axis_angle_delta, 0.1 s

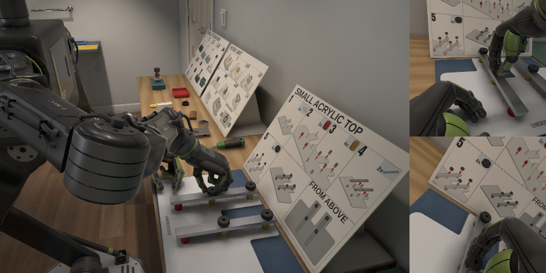R 436 -202 60, 1 1 -100, 100 -9 1, 20, tips 16 30 124, 24 64 125, 6 66 125, -10 43 56, -22 41 51. L 329 -122 28, 0 -71 -70, -100 1 0, 20, tips 15 -29 124, 24 -64 125, 6 -65 125, -10 -40 67, -21 -39 60. Base. Camera 278 -810 544, 20 86 -47, 97 -22 0

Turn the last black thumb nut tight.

right position: 0.2 -0.2 0.0; rotation: 0.00 0.02 -1.00 27.0; gripper: 0.5; thumb: 0.0 1.7 -0.6; index: -0.2 -0.8 -0.3; middle: 0.0 -1.3 -0.5; ring: 0.0 0.0 0.0; little: 0.1 0.0 0.0
left position: 0.0 0.2 -0.6; rotation: 0.61 0.78 0.10 0.8; gripper: 2.2; thumb: 0.0 0.0 0.0; index: 0.0 0.0 0.0; middle: -0.1 -0.3 0.2; ring: 0.0 0.0 -0.1; little: 0.0 0.0 0.0
base: 0.0 0.0 0.0
